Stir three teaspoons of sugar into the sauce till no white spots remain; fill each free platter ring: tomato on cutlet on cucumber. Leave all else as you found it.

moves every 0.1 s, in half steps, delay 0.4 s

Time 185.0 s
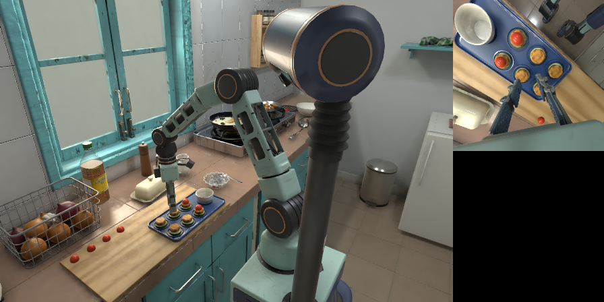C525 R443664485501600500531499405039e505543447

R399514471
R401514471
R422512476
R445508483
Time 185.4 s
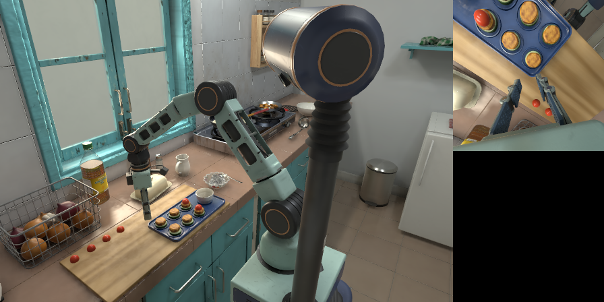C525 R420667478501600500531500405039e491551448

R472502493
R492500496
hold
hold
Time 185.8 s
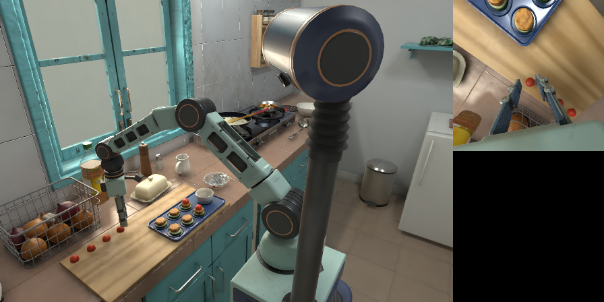C525 R401670472501600500531500405039e478563447

hold
R498510501
R497520500
R499528498
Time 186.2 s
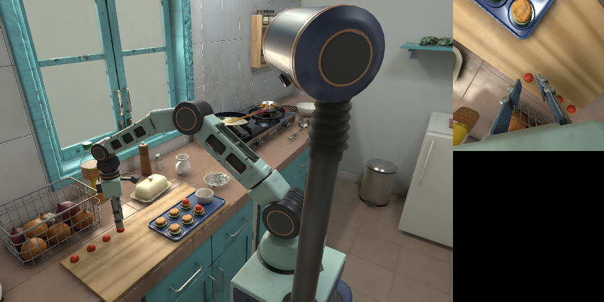C525 R399670471500600500531500405039e476565447

R499526498
R500522500
R500518500
R500512500
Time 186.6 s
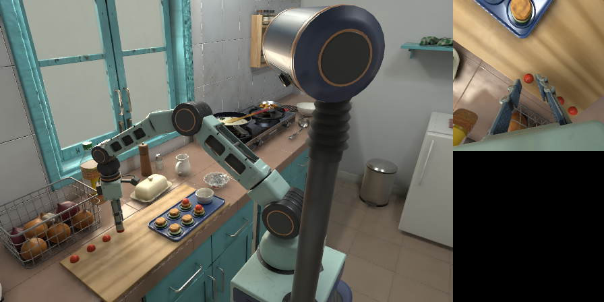C525 R399673471500600500531500405039e475566447

hold
hold
R500498500500500500487
hold
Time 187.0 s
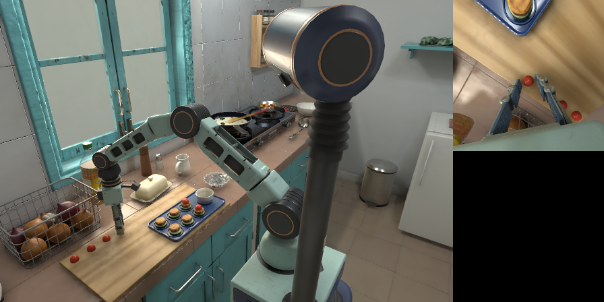C525 R399678470500600500531500405039e474568447

hold
hold
hold
hold
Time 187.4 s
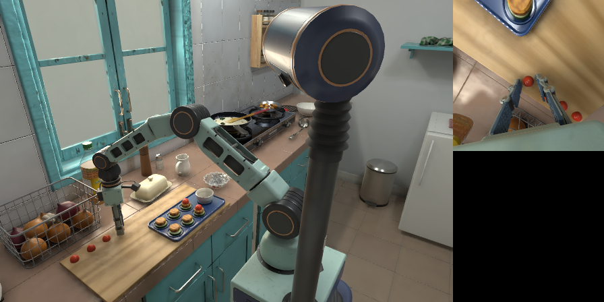C525 R399678470500600500531500405034e473568448

R500480500
R503460500
R514442502
R530436507
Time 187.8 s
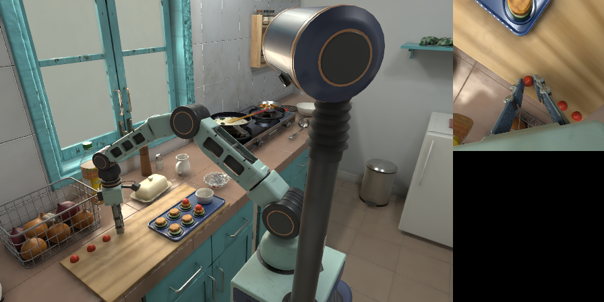C525 R399678470500600500531500405026e473568447

R561456515
R588482522
R598498524
R601500525
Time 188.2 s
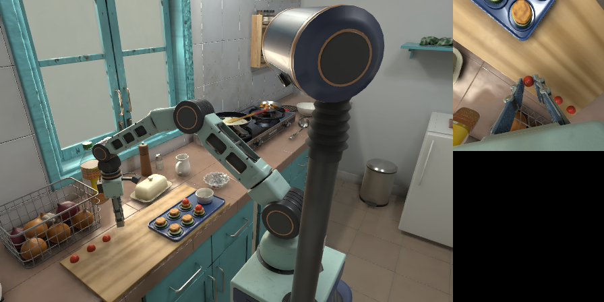C525 R401668471500600500531500405026e476564447

R598502524
R595500524
R577500520
R552500513
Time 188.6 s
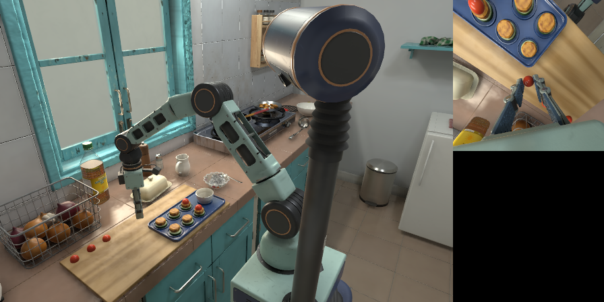C525 R420664476499600500531500405026e489552447

R524502505
R508500501
hold
hold
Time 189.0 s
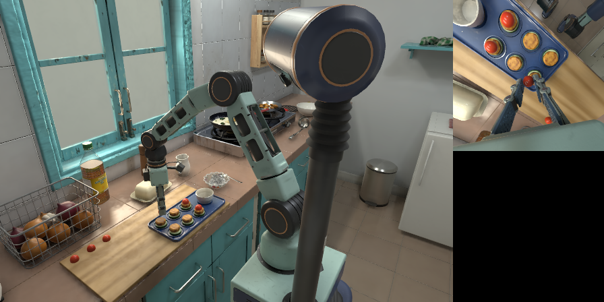C525 R438664481499600500531500405026e501545446

hold
R508502514
R517504527
R523506538
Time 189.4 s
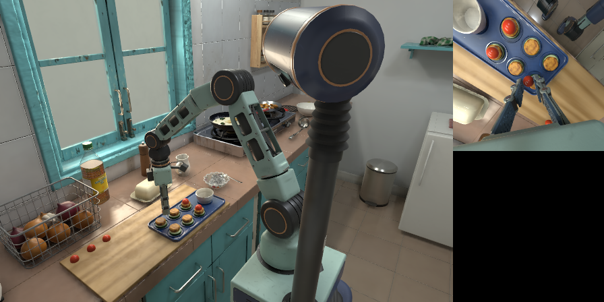C525 R440665481500600500531500405026e503544446

R525508541
R519514528
R511518514
R505518504
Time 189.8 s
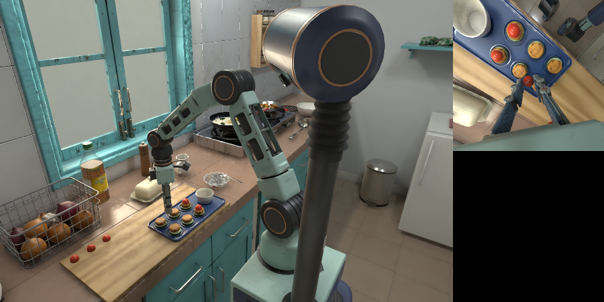C525 R443665485500600500531500405026e503544447

R501514502500500500507
hold
R500502500
hold
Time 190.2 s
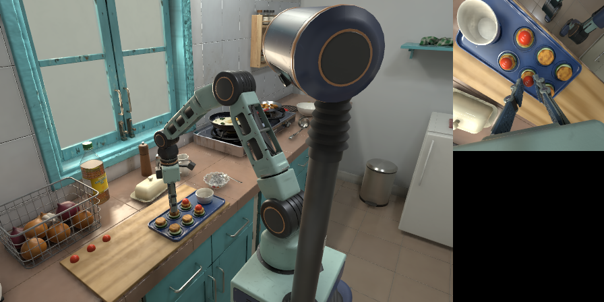C525 R446668490500600500531500405026e504545450

hold
hold
R499478498
R492458496500500500506
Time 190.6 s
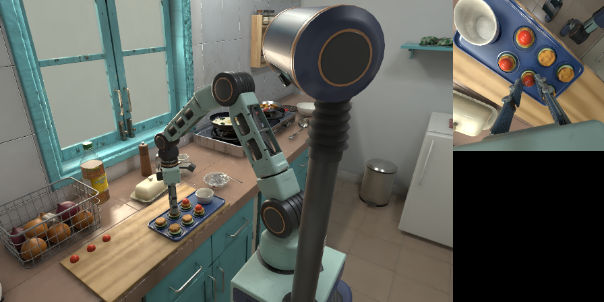C525 R446670490500600500531500405033e503546451

R464462482
R433482463
R411500451
R407510449
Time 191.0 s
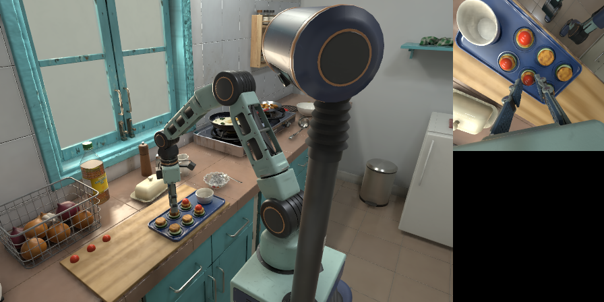C525 R446666490500600500531500405033e504545450

R406516448
R405518446
R406516448
R403516447
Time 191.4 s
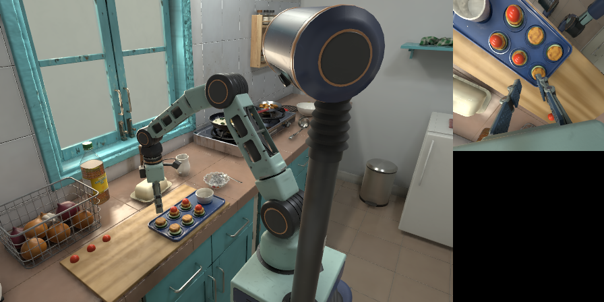C525 R431663482500600500531500405039e499547448

R403516447
R409516448
R427514459
R450510473
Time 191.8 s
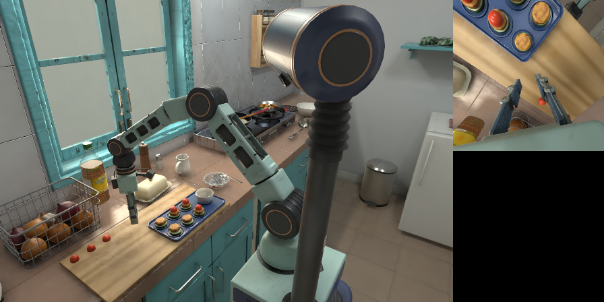C525 R410667470501600500531499405039e485555446

R475504486
R492500496
hold
hold
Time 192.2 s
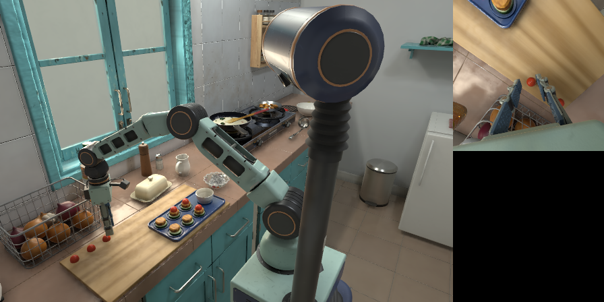C525 R393670460501600500531499405039e472566442

hold
R499510498
R499522498
R497528500
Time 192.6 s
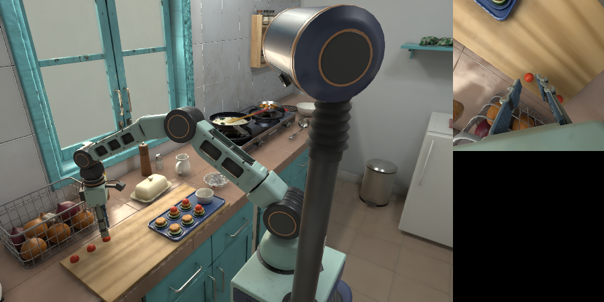C525 R391670459500600500531500405039e470568441

R497526500
R499524498
R500518500
R500510500
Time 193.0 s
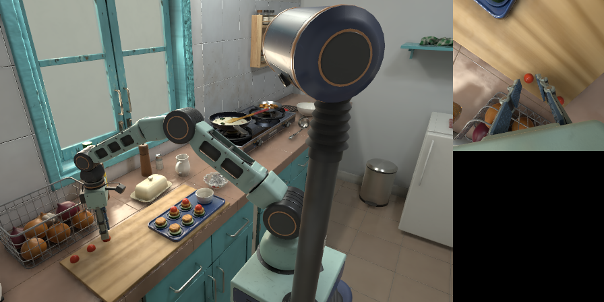C525 R390673458500600500531500405039e470569441

R500504500
hold
R500500500500500500487
hold
